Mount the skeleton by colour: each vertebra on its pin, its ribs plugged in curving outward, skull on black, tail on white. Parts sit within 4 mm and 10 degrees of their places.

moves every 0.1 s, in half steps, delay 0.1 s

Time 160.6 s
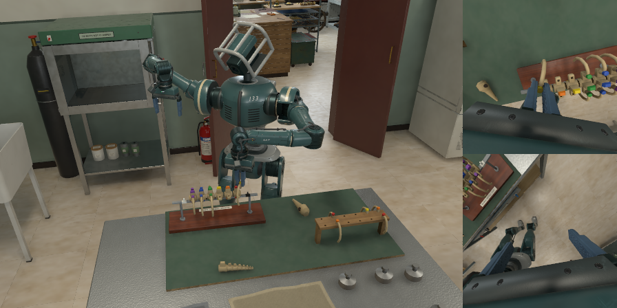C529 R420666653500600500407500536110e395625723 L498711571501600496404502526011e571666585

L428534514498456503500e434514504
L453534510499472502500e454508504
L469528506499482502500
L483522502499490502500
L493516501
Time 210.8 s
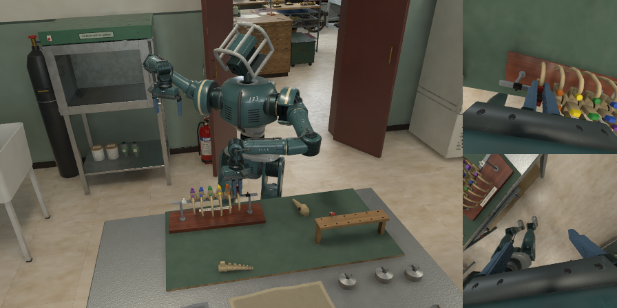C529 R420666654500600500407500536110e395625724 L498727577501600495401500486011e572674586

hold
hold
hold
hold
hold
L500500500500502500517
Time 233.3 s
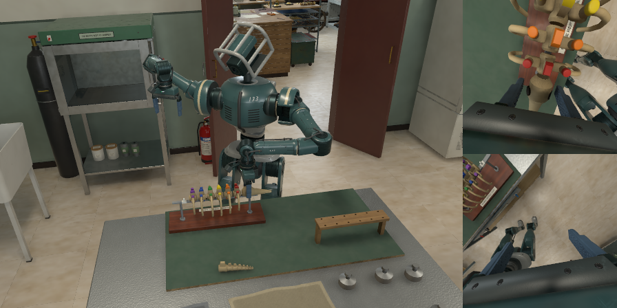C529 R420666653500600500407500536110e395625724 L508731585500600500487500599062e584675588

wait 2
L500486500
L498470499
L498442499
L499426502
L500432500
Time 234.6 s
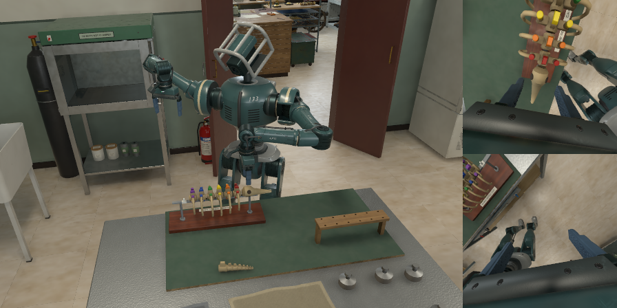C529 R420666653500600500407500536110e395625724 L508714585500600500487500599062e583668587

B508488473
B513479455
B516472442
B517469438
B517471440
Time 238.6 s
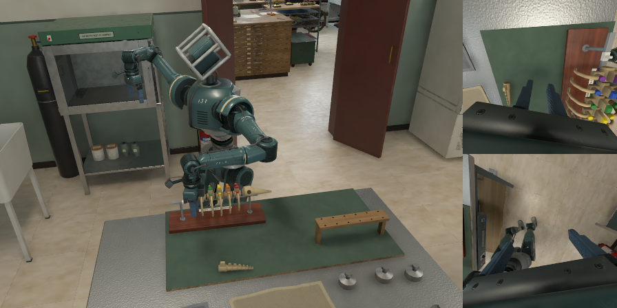C529 R370666705500600500438500578110e384625778 L458720535500600500512500599028e526668566

L573522396500488500500
L570536402500490500500e493500496
L561560413498490499500
L550580427498492499500
L534592453498496499500
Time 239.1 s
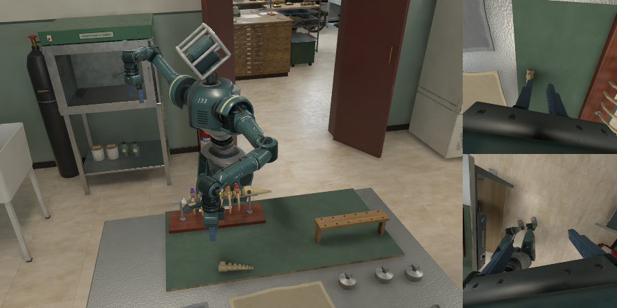C529 R370666705500600500438500578110e384625778 L476730511500600501501499600028e527668566

L518590473
L506568490
L500542496
L498518499
L497508501
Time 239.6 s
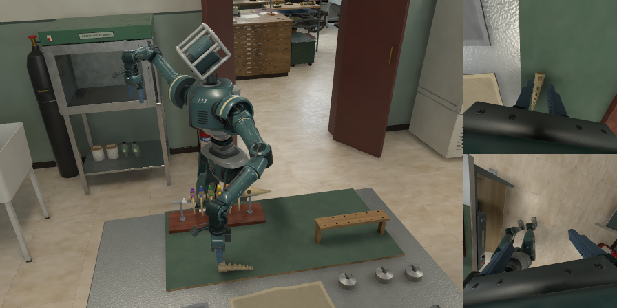C529 R370666705500600500438500578110e384625778 L480747505500600500500500600028e522674565

hold
L500500500
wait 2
L504508500500498500500
L509516500500496500500
L511528501500494500500
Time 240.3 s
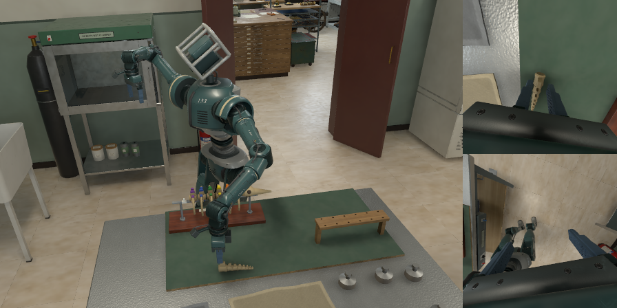C529 R370666705500600500438500578110e384625778 L480749505500600500500500600028e522675565

L509536500
L504536500
L500526500
hold
L500504500
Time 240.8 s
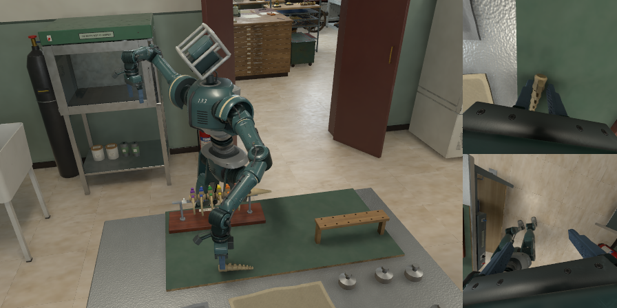C529 R370666705500600500438500578110e384625778 L481756505500600500497500600028e521678565

L500500500
L500500500500500500472
hold
hold
hold
hold
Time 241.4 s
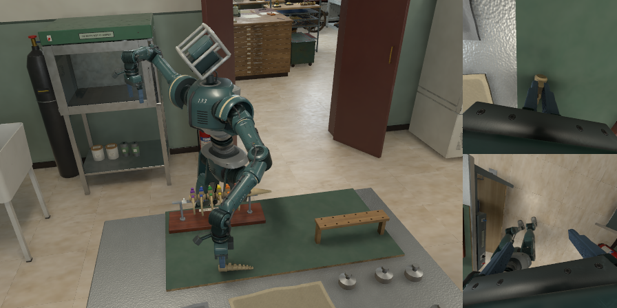C529 R370666705500600500438500578110e384625778 L481756505500600500497500600010e521678565

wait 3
L499486502
L498470503500502500500
L492440509500512500500
L485418522500524500500
L472404541500548500500
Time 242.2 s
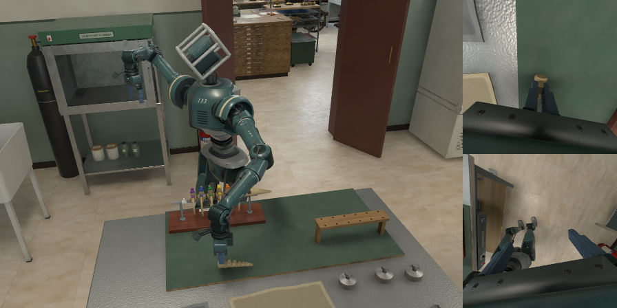C529 R370666705500600500438500578110e384625778 L481750506500600500501500600009e523675566

L462406559501570498500
L456420565501586498500
L455438567502594501500e514482503
L456454565502596501500e510486503
L460462562502596501500e503488499
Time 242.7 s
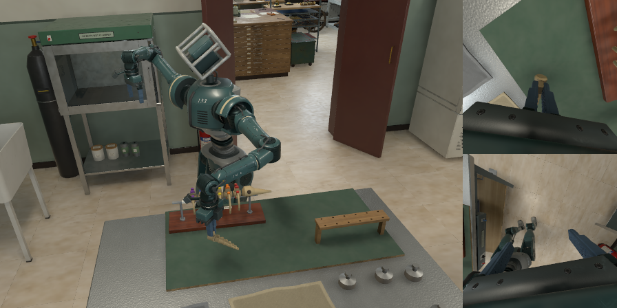C529 R370666705500600500438500578110e384625778 L472728520500600499559500580009e530669568

L461466561501596498500
L460468558500596500500
L460468558502596501500
L462470559502596501500
L460468558500596500500
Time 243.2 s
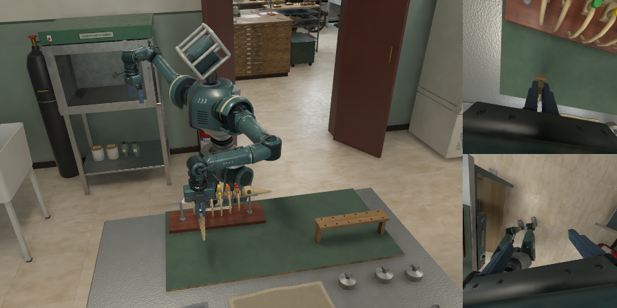C529 R370666705500600500438500578110e384625778 L461719536500600500600500506009e530667567

L459468560500596500500
L459468560500594500500
L458472561500594500500e472492489
L458480566500594500500e469490489
L455490567502592501500
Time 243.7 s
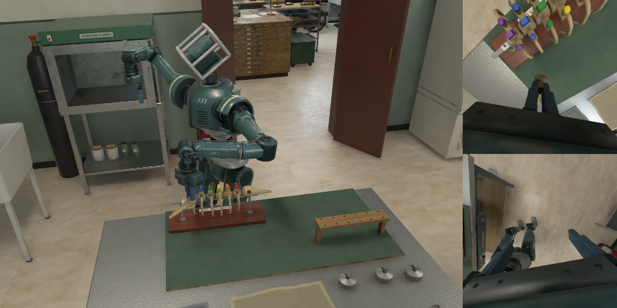C529 R370666705500600500438500578110e384625778 L451711552500600499570500428009e525666565

L463508557502574501500
L471526543500554500500
L481532529500534500500
L486530520500522500500
L494524510500512500500
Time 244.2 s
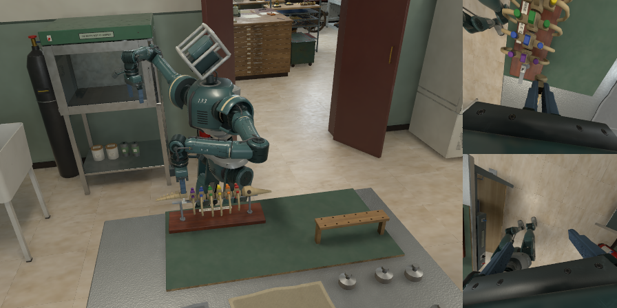C529 R370666705500600500438500578110e384625778 L442714565500600500517500401009e518667563

L497518505
L499512502
L500506500
hold
hold
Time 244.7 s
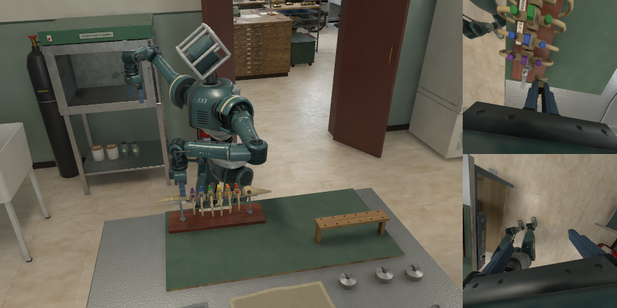C529 R370666705500600500438500578110e384625778 L441718566500600500512500401009e517669563

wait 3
L499500511
L496500523
L493502540
L492506551503500499500
L493514540
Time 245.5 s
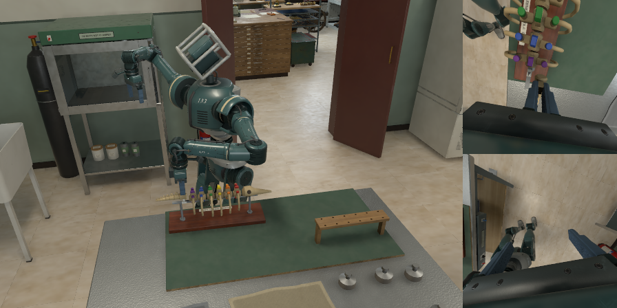C529 R370666705500600500438500578110e384625778 L441718571500600500512500401009e516669563

L498518520
L499514506
hold
L500500500
hold
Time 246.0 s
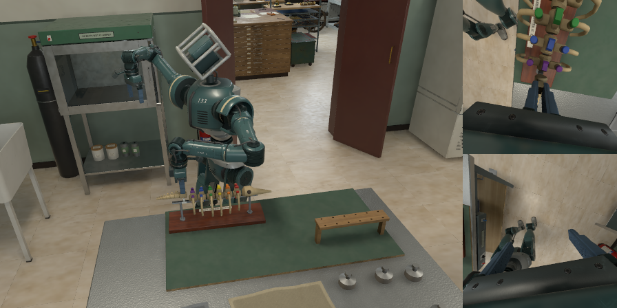C529 R370666705500600500438500578110e384625778 L440722576500600501512501401009e514670563

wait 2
L500502500
L500506500
L500508500
L500510500
L500510500
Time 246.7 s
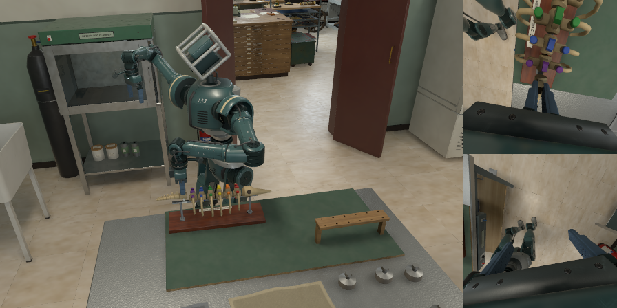C529 R370666705500600500438500578110e384625778 L440723576500600501512501401009e514670563

L500510500
L500508500
L500510500
L500510500
L500510500
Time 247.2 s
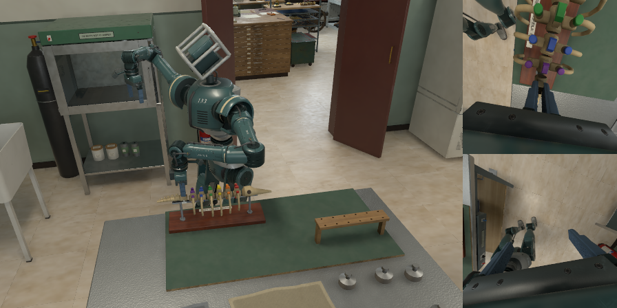C529 R370666705500600500438500578110e384625778 L440725576500600501512501401009e514671563

L500506500
hold
hold
L500500500500500500519
hold
hold
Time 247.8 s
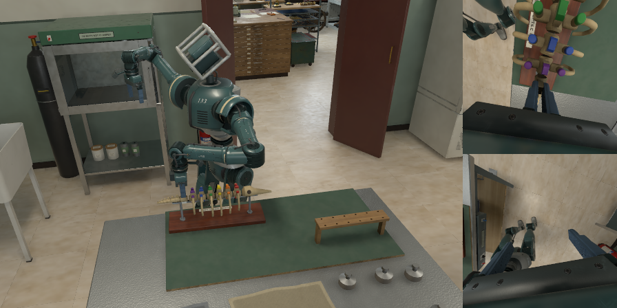C529 R370666705500600500438500578110e384625778 L440726576500600501512501401011e514672563

hold
hold
hold
L500490500
L500474500500498500500
L504448500500494500500e503478499
